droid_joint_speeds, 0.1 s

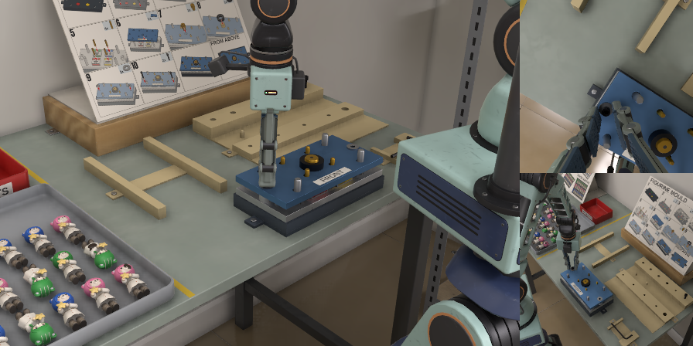R joints -22 27 22 129 -22 27 0, 305 250 891, 0 1 -100, 89 -46 0, 21. Torso joints 386. Base. Camera -579 741 1436, 77 -42 -48, -47 -88 2

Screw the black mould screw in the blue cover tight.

[0.44, 0.13, 0.51, -0.01, -0.52, 0.12, -1.70, 0.85, 0.000, 0.000, 0.000, 0.00]
